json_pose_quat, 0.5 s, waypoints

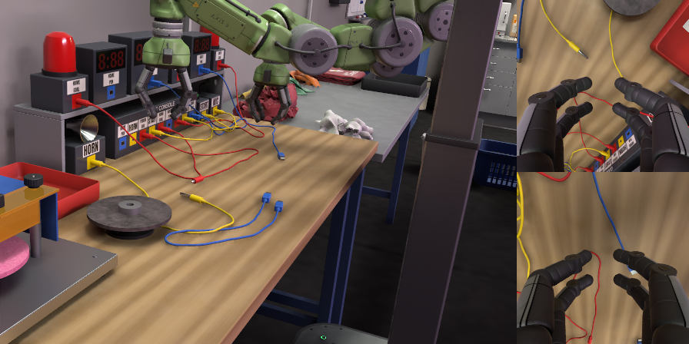R 366 -35 96, 1 -1 -100, -100 -5 -1, 26, tips 18 -21 147, 18 21 147, -18 22 147, -18 -21 147. L 438 399 180, 0 0 -100, 87 50 0, 27, tips 19 22 147, 18 -21 146, -18 -21 146, -18 21 146. Base. Camera -148 1423 461, 32 -89 -32, -93 -37 9
{"right": {"position": [0.366, -0.035, 0.096], "rotation": [0.000, -0.725, 0.688, -0.004], "gripper": 0.026, "thumb": [0.018, -0.021, 0.147], "index": [0.018, 0.021, 0.147], "middle": [-0.018, 0.022, 0.147], "ring": [-0.018, -0.021, 0.147]}, "left": {"position": [0.438, 0.399, 0.180], "rotation": [0.002, 0.501, 0.865, 0.001], "gripper": 0.027, "thumb": [0.019, 0.022, 0.147], "index": [0.018, -0.021, 0.146], "middle": [-0.018, -0.021, 0.146], "ring": [-0.018, 0.021, 0.146]}, "base": [0.000, 0.000, 0.000]}

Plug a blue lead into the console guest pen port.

{"right": {"position": [0.316, -0.024, 0.046], "rotation": [-0.004, -0.837, 0.548, -0.007], "thumb": [0.018, -0.020, 0.147], "middle": [-0.018, 0.021, 0.146]}, "left": {"thumb": [0.019, 0.022, 0.146], "index": [0.018, -0.022, 0.147]}}
